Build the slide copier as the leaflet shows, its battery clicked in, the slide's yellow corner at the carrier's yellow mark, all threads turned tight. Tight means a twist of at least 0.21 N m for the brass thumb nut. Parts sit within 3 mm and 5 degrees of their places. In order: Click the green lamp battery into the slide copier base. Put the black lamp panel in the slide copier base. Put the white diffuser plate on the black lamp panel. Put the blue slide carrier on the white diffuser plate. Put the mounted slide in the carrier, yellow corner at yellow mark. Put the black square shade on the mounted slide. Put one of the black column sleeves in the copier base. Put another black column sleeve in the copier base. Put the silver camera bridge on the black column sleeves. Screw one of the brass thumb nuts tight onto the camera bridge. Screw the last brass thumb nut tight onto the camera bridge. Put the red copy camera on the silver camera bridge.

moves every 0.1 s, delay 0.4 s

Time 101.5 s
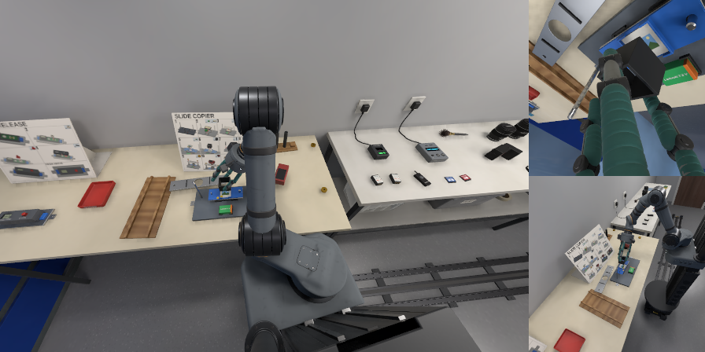C554 R450659360443582496582557507058e494551329 E487554

hold
hold
hold
hold
hold
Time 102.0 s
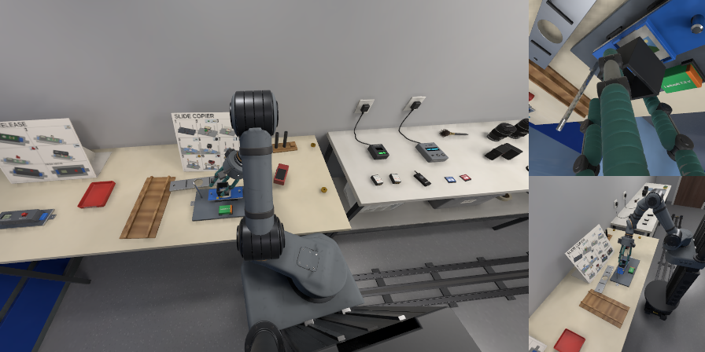C554 R449663359443582496582557507058e494553330 E487554

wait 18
R501501500499499501500
R503502501
R504503502499499501500
R502504501
R500505500
R500505500
R500505500
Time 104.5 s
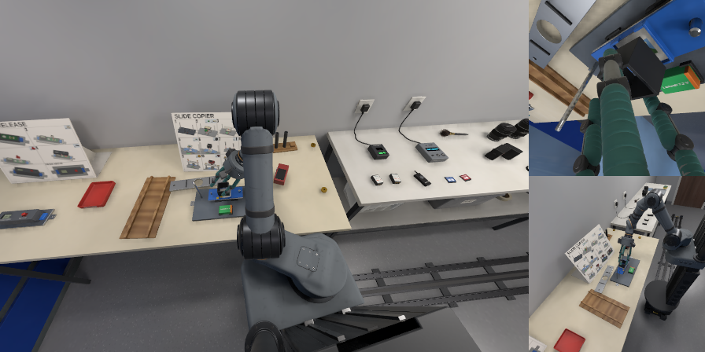C554 R451664359442581494581558507058e495554332 E487554

R500504500
R500504500
R500503500
hold
R500500500
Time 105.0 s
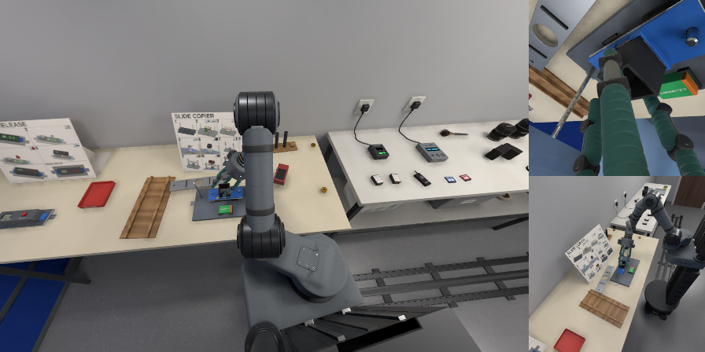C554 R451667360442581494581558507058e495556334 E487554

hold
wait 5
R500500500500500500510
hold
hold
hold
